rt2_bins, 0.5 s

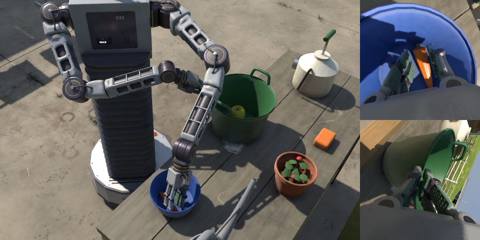R 317 421 214, -4 81 -58, 12 58 80, 7. L 777 228 41, 45 -21 -87, 38 -84 40, 41. Camera 1501 167 1271, -69 7 -72, 9 100 2

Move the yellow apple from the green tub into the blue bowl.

0 128 128 128 128 128 128 254 111 137 197 128 129 128 163
